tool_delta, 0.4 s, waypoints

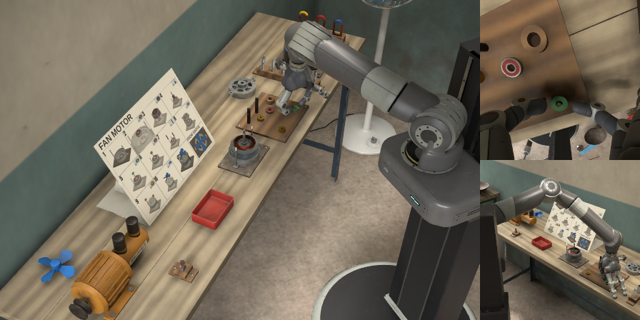R 191 1420 1806, 0 100 0, 77 0 64, 38, tips 0 -32 158, 30 124 157, 0 29 160, -30 125 157. Base. Camera 1442, 0 68 73, 100 1 0

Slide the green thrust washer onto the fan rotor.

R500500500500500500489t500506500i500500500m500494500r500500500 B500500500
